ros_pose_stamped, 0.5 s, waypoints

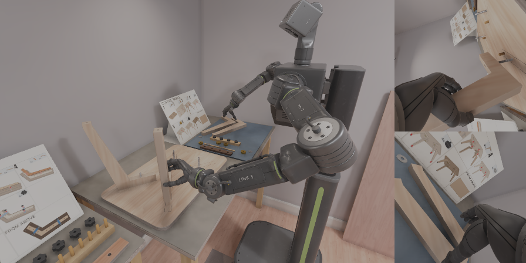R 479 -367 116, -10 -33 -94, 96 -28 0, 81, tips 13 -10 103, 18 89 104, 3 90 105, -11 90 102, -24 88 86. L 368 486 181, 83 42 -38, -54 78 -32, 43, tips 14 -12 105, 18 -67 105, 4 -67 105, -10 -67 102, -23 -74 92. Base. Camera -29 952 605, 47 -79 -39, -86 -50 -1
right_pose: {position: {x: 0.4790, y: -0.3670, z: 0.1155}, orientation: {x: 0.786, y: 0.592, z: -0.142, w: 0.104}}
right_gripper: {position: 0.0806}
right_thumb: {thumb_x: 0.0126, thumb_y: -0.0104, thumb_z: 0.1033}
right_index: {index_x: 0.0177, index_y: 0.0890, index_z: 0.1043}
right_middle: {middle_x: 0.0033, middle_y: 0.0897, middle_z: 0.1053}
right_ring: {ring_x: -0.0105, ring_y: 0.0900, ring_z: 0.1022}
right_little: {little_x: -0.0237, little_y: 0.0879, little_z: 0.0857}
left_pose: {position: {x: 0.3677, y: 0.4861, z: 0.1807}, orientation: {x: -0.331, y: 0.760, z: 0.033, w: 0.558}}
left_gripper: {position: 0.0426}
left_thumb: {thumb_x: 0.0135, thumb_y: -0.0120, thumb_z: 0.1045}
left_index: {index_x: 0.0177, index_y: -0.0673, index_z: 0.1052}
left_middle: {middle_x: 0.0037, middle_y: -0.0670, middle_z: 0.1050}
left_ring: {ring_x: -0.0097, ring_y: -0.0668, ring_z: 0.1019}
left_little: {little_x: -0.0228, little_y: -0.0741, little_z: 0.0920}
base: {forward: 0.0000, left: 0.0000, turn_left: 0.000}

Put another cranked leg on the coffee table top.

right_pose: {position: {x: 0.4789, y: -0.3672, z: 0.1158}, orientation: {x: 0.786, y: 0.592, z: -0.142, w: 0.104}}
right_index: {index_x: 0.0178, index_y: 0.0890, index_z: 0.1043}
right_middle: {middle_x: 0.0033, middle_y: 0.0896, middle_z: 0.1053}
right_ring: {ring_x: -0.0106, ring_y: 0.0899, ring_z: 0.1022}
left_pose: {position: {x: 0.3682, y: 0.4848, z: 0.1670}, orientation: {x: -0.331, y: 0.761, z: 0.033, w: 0.557}}
left_gripper: {position: 0.0279}
left_thumb: {thumb_x: 0.0124, thumb_y: -0.0420, thumb_z: 0.0955}
left_index: {index_x: 0.0173, index_y: -0.0508, index_z: 0.1022}
left_middle: {middle_x: 0.0033, middle_y: -0.0569, middle_z: 0.1032}
left_ring: {ring_x: -0.0095, ring_y: -0.0625, ring_z: 0.1013}
left_little: {little_x: -0.0227, little_y: -0.0743, little_z: 0.0922}
